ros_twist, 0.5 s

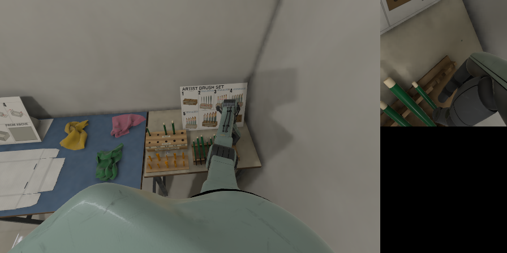R 591 198 817, -63 3 -78, 61 -60 -51, 3, tips 19 40 149, 22 72 150, 8 52 90, -13 48 80. Base. Head 40 54. Camera 85 46 1677, 45 37 -81, 64 -77 0

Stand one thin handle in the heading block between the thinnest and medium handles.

twist: {linear: {x: -0.012, y: 0.000, z: -0.032}, angular: {x: 0.00, y: 0.00, z: 0.00}}
gripper: {position: 0.003}
thumb: {thumb_x: 0.000, thumb_y: 0.000, thumb_z: 0.000}
index: {index_x: 0.000, index_y: 0.000, index_z: 0.000}
middle: {middle_x: 0.000, middle_y: 0.000, middle_z: 0.000}
ring: {ring_x: 0.000, ring_y: 0.000, ring_z: 0.000}
cmd_vel: {linear: {x: 0.000, y: 0.000}, angular: {z: 0.000}}
head: {pan: 0.00, tilt: 0.00}
